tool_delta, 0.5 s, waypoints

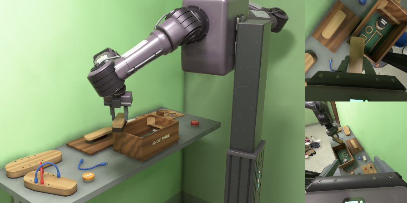R 123 240 1793, -69 67 -25, -43 -12 89, 110. L -140 543 1465, 2 97 26, 99 1 -10, 43. Base. Camera 729, 0 31 95, 100 0 0

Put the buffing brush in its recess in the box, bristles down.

R500500500500500500500 L550560509488500542489 B500500500
